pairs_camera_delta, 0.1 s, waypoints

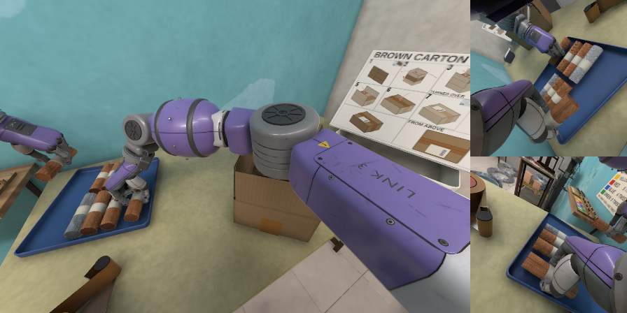R -271 125 439, 11 80 59, -97 22 -12, 10, tips 16 29 124, 15 66 125, 7 44 65, -10 41 58. L -511 13 457, -21 59 78, -97 -1 -25, 16, tips 15 -23 124, 15 -63 125, 6 -45 63, -10 -43 56. Base. Camera 391, 0 -80 -60

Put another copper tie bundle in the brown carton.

R: position x=+0 y=-34 z=-26 rotation rx=+0.1 ry=+0.0 rz=+0.1 grip=-10 thumb thumb_x=+4 thumb_y=+34 thumb_z=-15 index index_x=+7 index_y=-34 index_z=-16 middle middle_x=+0 middle_y=+0 middle_z=-2 ring ring_x=+0 ring_y=+0 ring_z=+0 | L: position x=+0 y=-1 z=-2 rotation rx=+0.0 ry=+0.1 rz=+0.1 grip=-16 thumb thumb_x=+4 thumb_y=-37 thumb_z=-15 index index_x=+7 index_y=+35 index_z=-18 ring ring_x=+0 ring_y=+0 ring_z=+0 | base forward=+1 left=+0 turn_left=+0.0
